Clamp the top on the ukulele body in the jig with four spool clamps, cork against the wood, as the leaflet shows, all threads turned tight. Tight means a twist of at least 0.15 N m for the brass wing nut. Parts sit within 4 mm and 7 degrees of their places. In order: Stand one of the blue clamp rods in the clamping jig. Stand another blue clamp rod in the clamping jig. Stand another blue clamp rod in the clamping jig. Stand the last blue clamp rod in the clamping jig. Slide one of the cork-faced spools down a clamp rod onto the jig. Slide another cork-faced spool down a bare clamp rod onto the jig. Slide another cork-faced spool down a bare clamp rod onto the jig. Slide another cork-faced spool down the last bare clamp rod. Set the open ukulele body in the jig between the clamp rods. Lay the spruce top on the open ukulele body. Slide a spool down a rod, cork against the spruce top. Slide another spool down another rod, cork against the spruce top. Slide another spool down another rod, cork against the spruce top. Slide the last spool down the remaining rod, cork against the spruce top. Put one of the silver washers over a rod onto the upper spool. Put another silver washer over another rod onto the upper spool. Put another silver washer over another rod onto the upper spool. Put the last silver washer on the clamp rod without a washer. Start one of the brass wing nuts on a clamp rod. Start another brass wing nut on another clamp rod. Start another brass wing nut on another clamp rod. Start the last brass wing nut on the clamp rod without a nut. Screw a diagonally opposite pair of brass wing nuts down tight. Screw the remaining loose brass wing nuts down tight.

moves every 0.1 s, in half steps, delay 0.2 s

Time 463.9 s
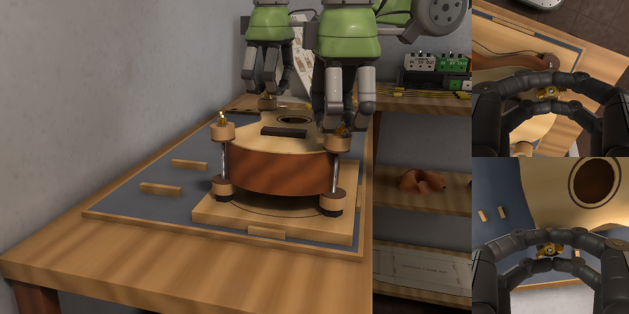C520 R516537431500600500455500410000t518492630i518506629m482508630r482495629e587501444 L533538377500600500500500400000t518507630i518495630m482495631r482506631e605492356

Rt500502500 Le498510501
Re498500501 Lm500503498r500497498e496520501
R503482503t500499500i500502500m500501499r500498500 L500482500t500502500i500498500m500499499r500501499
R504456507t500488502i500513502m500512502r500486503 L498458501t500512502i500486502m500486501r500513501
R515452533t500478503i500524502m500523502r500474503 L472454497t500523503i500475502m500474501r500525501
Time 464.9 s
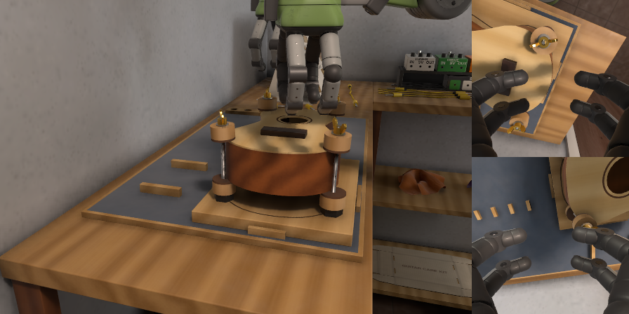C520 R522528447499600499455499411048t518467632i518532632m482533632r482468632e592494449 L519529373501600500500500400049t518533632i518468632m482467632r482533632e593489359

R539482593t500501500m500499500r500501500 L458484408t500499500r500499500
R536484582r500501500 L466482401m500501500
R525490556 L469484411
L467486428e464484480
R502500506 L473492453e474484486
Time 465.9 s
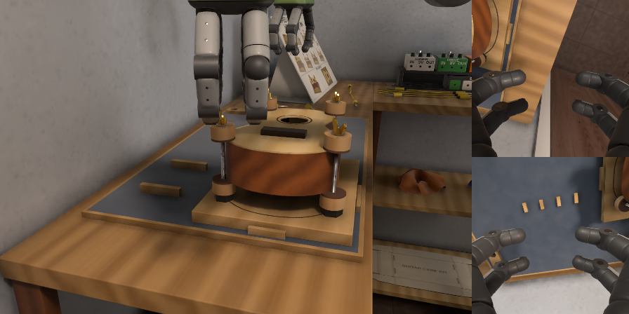C520 R531523472500600500455500411050t518467632i518533632m482533632r482467632e602489458 L500524343500600500500500400050t518533632i518467632m482467632r482534632e573484354

hold
hold
hold
hold
hold
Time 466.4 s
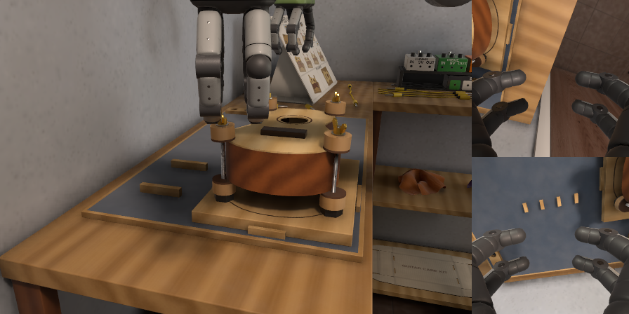C520 R531523472500600500455500411050t518467632i518533632m482533632r482467632e602489458 L500524343500600500500500400050t518533632i518467632m482467632r482534632e573484354

hold
hold
hold
hold
hold
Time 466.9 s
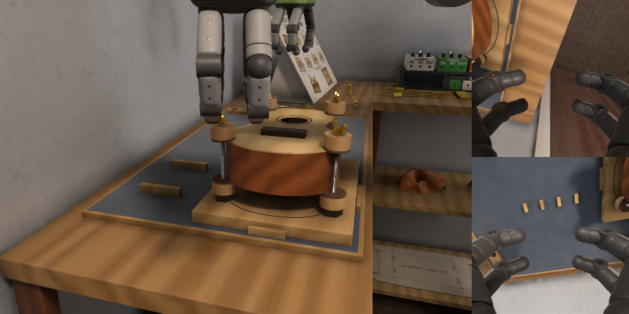C520 R531523472500600500455500411050t518467632i518533632m482533632r482467632e602489458 L500523343500600500500500400050t518533632i518467632m482467632r482534632e573484354

hold
hold
hold
hold
hold
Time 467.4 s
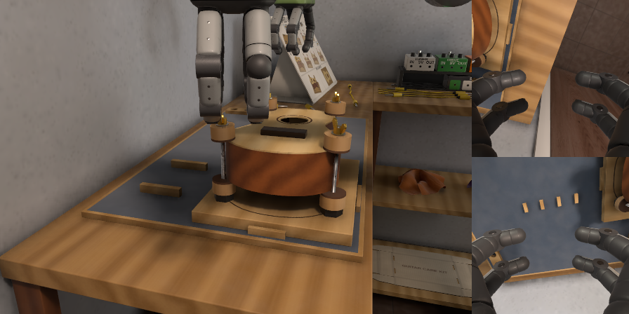C520 R531523472500600500455500411050t518467632i518533632m482533632r482467632e602489458 L500523343500600500500500400050t518533632i518467632m482467632r482534632e573484354

done
